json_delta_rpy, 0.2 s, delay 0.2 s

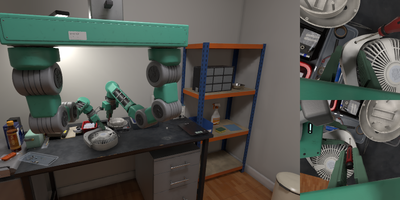R 514 -49 159, 24 12 -96, 46 -89 0, 14. L 543 -13 71, -1 -54 -84, -100 -4 4, 36. Base. Camera -687 95 623, 90 -35 -27, -36 -93 0

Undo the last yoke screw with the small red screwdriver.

{"right": {"position": {"x": -0.7, "y": -0.4, "z": -0.1}, "rotation": {"roll": 5.1, "pitch": 3.9, "yaw": -22.6}, "grip": 0.00}, "left": {"grip": 0.32}}
